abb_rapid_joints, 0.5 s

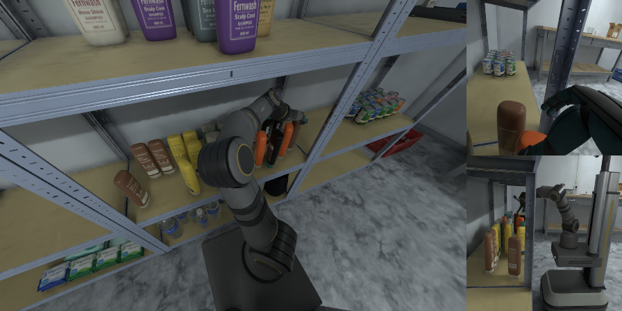R joints 137 -32 95 102 -17 43 115, 436 -315 233, 45 -40 -80, -58 -81 7, 62, tips 13 2 105, 18 76 106, 4 76 105. Torso joints 173. Base. Camera 12 129 639, 61 -24 -75, -37 -93 0
MoveAbsJ [136.8,-32.4,95.2,102.3,-16.5,42.5,115.2], vmax, fine, tool0;
g_MoveTo 61.8;
Set_thumb [13.0,1.6,104.7];
Set_index [17.9,76.0,105.5];
Set_middle [3.8,76.1,105.0];
Set_torso [172.7];
Set_base [0.0,0.0,0.0];

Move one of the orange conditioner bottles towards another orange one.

MoveAbsJ [138.3,-34.9,98.0,109.4,-15.4,32.4,116.5], vmax, fine, tool0;
g_MoveTo 22.1;
Set_thumb [13.0,21.4,104.8];
Set_index [17.9,53.3,105.6];
Set_middle [3.9,53.3,105.1];
Set_base [0.2,-0.2,0.0];
